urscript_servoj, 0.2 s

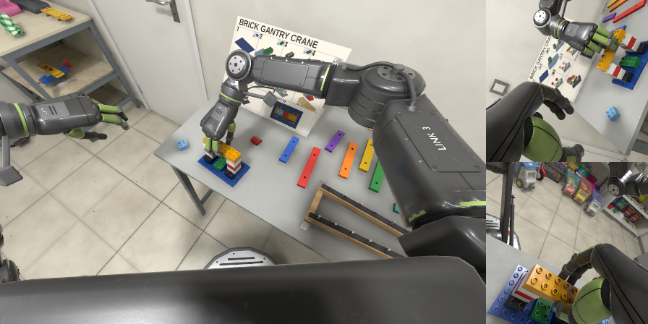R joints 86 12 -96 71 126 -76 -84, 435 40 908, -1 1 -100, -72 69 1, 26, tips 14 26 124, 25 66 125, 7 67 125, -10 43 56, -22 42 50. L joints 10 47 21 121 86 -82 -48, 428 307 1007, 46 -9 -88, -38 88 -29, 44, tips 15 -17 124, 24 -76 125, 6 -77 125, -10 -40 66, -21 -39 59. Torso joints 403. Base. Head -3 57. Camera 92 -1 1358, 54 -3 -84, -5 -100 0
servoj([1.5097, 0.2050, -1.6684, 1.2342, 2.2065, -1.3305, -1.4668]) # right
rq_move(187) # right
set_thumb([0.014, 0.026, 0.124]) # right
set_index([0.025, 0.066, 0.125]) # right
set_middle([0.007, 0.067, 0.125]) # right
set_ring([-0.010, 0.043, 0.056]) # right
set_little([-0.022, 0.042, 0.050]) # right
servoj([0.1800, 0.8224, 0.3593, 2.1080, 1.5033, -1.4314, -0.8317]) # left
rq_move(138) # left
set_thumb([0.015, -0.017, 0.124]) # left
set_index([0.024, -0.076, 0.125]) # left
set_middle([0.006, -0.077, 0.125]) # left
set_ring([-0.010, -0.040, 0.066]) # left
set_little([-0.021, -0.039, 0.059]) # left
set_torso([0.403])
set_base([0.000, 0.000, 0.0000])
set_head([-0.0512, 0.9991])

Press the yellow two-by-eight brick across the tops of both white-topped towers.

servoj([1.5074, 0.2012, -1.6684, 1.2301, 2.2050, -1.3297, -1.4679]) # right
rq_move(226) # right
set_thumb([0.019, 0.054, 0.114]) # right
set_index([0.022, 0.052, 0.121]) # right
set_middle([0.005, 0.053, 0.119]) # right
set_ring([-0.010, 0.042, 0.056]) # right
set_little([-0.022, 0.042, 0.051]) # right
rq_move(137) # left
set_thumb([0.015, -0.018, 0.124]) # left
set_base([0.000, 0.000, 0.0002])
set_head([-0.0494, 0.9989])
